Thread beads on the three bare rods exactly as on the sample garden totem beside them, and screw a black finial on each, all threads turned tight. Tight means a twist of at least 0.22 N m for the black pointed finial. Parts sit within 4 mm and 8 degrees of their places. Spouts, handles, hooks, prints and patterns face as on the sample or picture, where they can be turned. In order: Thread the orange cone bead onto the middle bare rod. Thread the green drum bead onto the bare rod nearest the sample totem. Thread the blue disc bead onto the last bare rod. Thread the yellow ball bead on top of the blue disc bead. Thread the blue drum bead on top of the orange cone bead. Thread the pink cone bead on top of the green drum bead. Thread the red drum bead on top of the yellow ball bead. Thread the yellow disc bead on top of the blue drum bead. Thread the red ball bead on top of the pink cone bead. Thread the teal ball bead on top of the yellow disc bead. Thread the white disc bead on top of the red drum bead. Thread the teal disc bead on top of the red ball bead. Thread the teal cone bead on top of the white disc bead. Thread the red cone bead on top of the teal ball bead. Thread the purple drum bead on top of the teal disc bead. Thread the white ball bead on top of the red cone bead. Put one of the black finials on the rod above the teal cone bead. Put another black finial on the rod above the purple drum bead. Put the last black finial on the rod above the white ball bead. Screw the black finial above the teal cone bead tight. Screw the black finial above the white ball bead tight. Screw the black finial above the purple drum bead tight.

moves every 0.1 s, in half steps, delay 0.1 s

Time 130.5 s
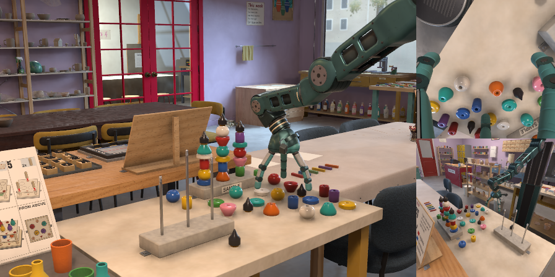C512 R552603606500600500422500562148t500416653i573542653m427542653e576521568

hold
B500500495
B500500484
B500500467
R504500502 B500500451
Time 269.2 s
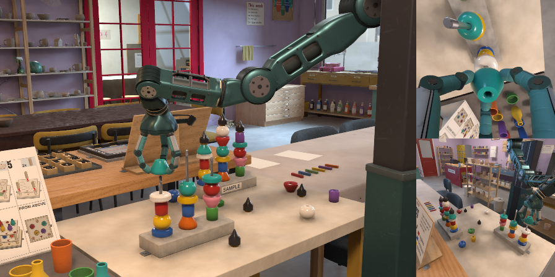C512 R465582565500600500485500401045t500472651i528516652m473516652e527527559

R501522502i460479475m539481476
R500534500i460479475m539481476
R500544500i460480475m539481476
R500548500i460480474m539481475
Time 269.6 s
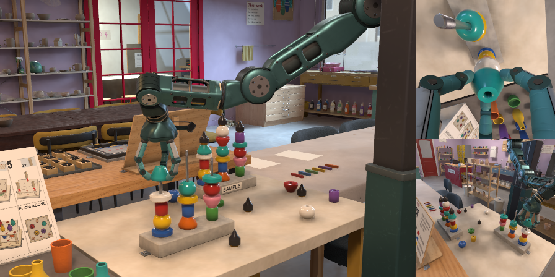C512 R465587566500600500485500401045t500472651i528516652m473516652e527527560

R500542500i460480474m539481475
R500524500i460480475m539481476
Ri460480475m539482476
Ri460480475m539482476
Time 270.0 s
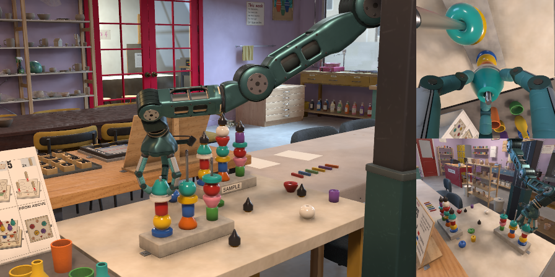C512 R465595566500600500485500401045t500472651i528516652m473516652e526525559

Ri460480475m539482476
Rt500522490i468484483m531485484
Rt500508497i488494496m512495496
R500494500t500499500i500500501m500500501
R499478503500496500500t500499500i501500500m499500500
R499460505500492500500t500499500i501501500m499501500
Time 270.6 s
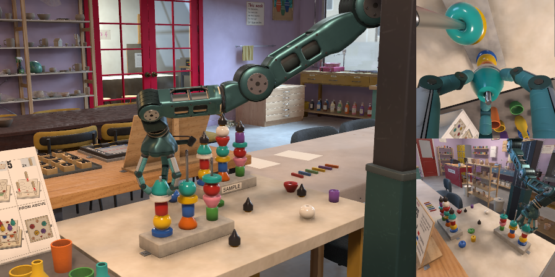C512 R465595566500600500485500401048t500470652i529517652m472516652e526525559

R498432513500486500500t500498500i501501499m499501499
R501412522499480498500t500494500i504502500m496503500
R509404536499478498500t500487500i509505500m490506500
R518410552500478500500t500483500i513508500m486508500
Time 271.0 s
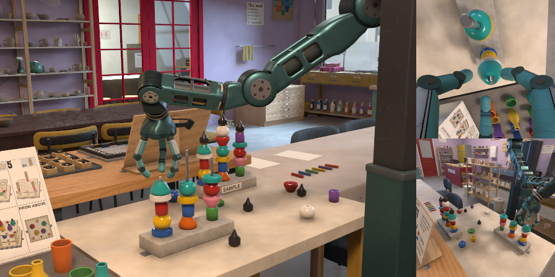C512 R464582568500600500495500400053t500467652i531518652m470518652e529529561

R531428570500478500500t500486501i510506500m489506500
R541448585502478499500
R552474595501484497500
R556496597500488500500
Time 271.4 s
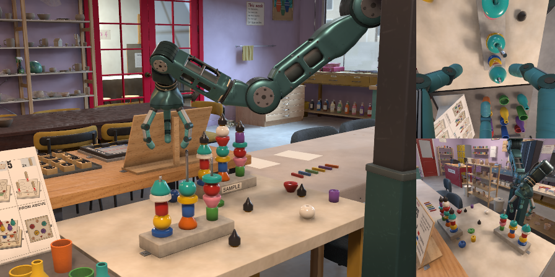C512 R470566582500600500511500401083t500450653i543525652m457525652e533535568

R557514596500490500500
R558524594
R560528593500496500500
R563530591
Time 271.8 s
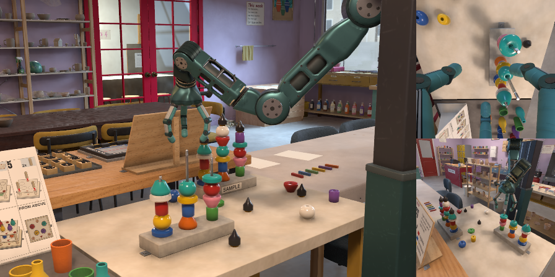C512 R482567603500600500518500402084t500450653i543525652m457525652e542544579

R566530587
R568530583
R570532582502502499500
R572534581
